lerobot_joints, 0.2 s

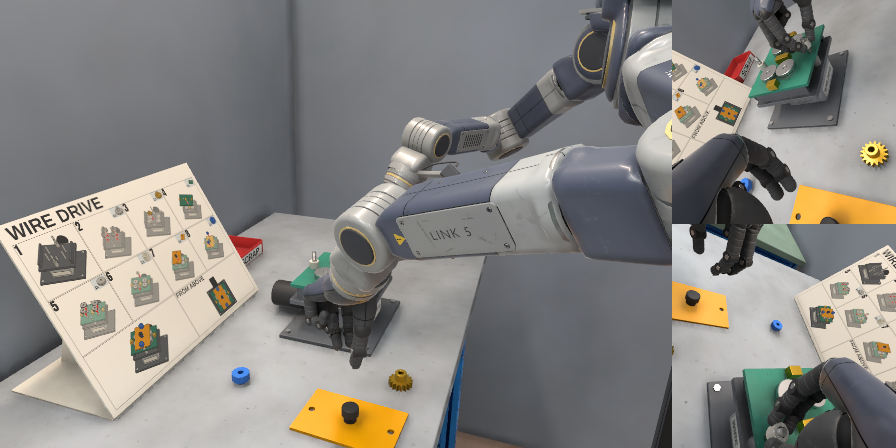R joints 39 54 -96 104 43 -57 18, 429 -2 126, 0 0 -100, 64 77 0, 8, tips 16 34 124, 23 57 125, 6 58 125, -10 41 57, -22 41 52. L joints 86 78 -118 109 88 -35 -33, 385 251 116, 0 0 -100, -65 76 0, 29, tips 14 -25 125, 23 -68 125, 6 -69 125, -10 -40 66, -22 -39 59. Torso joints 680. Base. Camera 194 794 486, 34 -88 -33, -93 -36 0
{"right_j1.pos": 39.2, "right_j2.pos": 53.8, "right_j3.pos": -96.2, "right_j4.pos": 103.6, "right_j5.pos": 42.7, "right_j6.pos": -57.3, "right_j7.pos": 17.9, "right_grip.pos": 9, "right_thumb_x.pos": 15.6, "right_thumb_y.pos": 33.9, "right_thumb_z.pos": 123.7, "right_index_x.pos": 23.2, "right_index_y.pos": 56.7, "right_index_z.pos": 125.0, "right_middle_x.pos": 6.4, "right_middle_y.pos": 57.7, "right_middle_z.pos": 125.1, "right_ring_x.pos": -9.7, "right_ring_y.pos": 40.8, "right_ring_z.pos": 57.2, "right_little_x.pos": -21.6, "right_little_y.pos": 41.1, "right_little_z.pos": 51.6, "left_j1.pos": 85.5, "left_j2.pos": 77.5, "left_j3.pos": -117.7, "left_j4.pos": 108.5, "left_j5.pos": 88.3, "left_j6.pos": -34.9, "left_j7.pos": -32.7, "left_grip.pos": 30, "left_thumb_x.pos": 14.5, "left_thumb_y.pos": -24.9, "left_thumb_z.pos": 124.6, "left_index_x.pos": 23.4, "left_index_y.pos": -68.5, "left_index_z.pos": 125.2, "left_middle_x.pos": 6.0, "left_middle_y.pos": -69.1, "left_middle_z.pos": 125.2, "left_ring_x.pos": -9.7, "left_ring_y.pos": -40.4, "left_ring_z.pos": 65.7, "left_little_x.pos": -21.7, "left_little_y.pos": -39.4, "left_little_z.pos": 59.4, "t1.pos": 680.2, "forward.pos": 0.0, "left.pos": 0.0, "turn_left.pos": 0.0}

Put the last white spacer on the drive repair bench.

{"right_j1.pos": 38.4, "right_j2.pos": 55.7, "right_j3.pos": -93.8, "right_j4.pos": 105.2, "right_j5.pos": 45.0, "right_j6.pos": -59.9, "right_j7.pos": 18.4, "right_grip.pos": 0, "right_thumb_x.pos": 15.2, "right_thumb_y.pos": 51.4, "right_thumb_z.pos": 117.2, "right_index_x.pos": 22.3, "right_index_y.pos": 48.7, "right_index_z.pos": 122.2, "right_middle_x.pos": 6.0, "right_middle_y.pos": 48.7, "right_middle_z.pos": 120.9, "right_ring_x.pos": -9.7, "right_ring_y.pos": 41.5, "right_ring_z.pos": 56.0, "right_little_x.pos": -21.3, "right_little_y.pos": 41.1, "right_little_z.pos": 51.1, "left_j1.pos": 80.3, "left_j2.pos": 81.9, "left_j3.pos": -111.8, "left_j4.pos": 111.8, "left_j5.pos": 87.9, "left_j6.pos": -37.7, "left_j7.pos": -22.8, "left_grip.pos": 30, "left_thumb_x.pos": 14.6, "left_thumb_y.pos": -24.8, "left_thumb_z.pos": 124.6, "left_index_x.pos": 23.6, "left_index_y.pos": -68.3, "left_index_z.pos": 125.3, "left_middle_x.pos": 6.0, "left_middle_y.pos": -69.5, "left_middle_z.pos": 125.1, "left_ring_x.pos": -9.7, "left_ring_y.pos": -40.4, "left_ring_z.pos": 66.2, "left_little_x.pos": -21.3, "left_little_y.pos": -39.4, "left_little_z.pos": 58.9, "t1.pos": 679.5, "forward.pos": 0.1, "left.pos": -0.1, "turn_left.pos": 0.0}
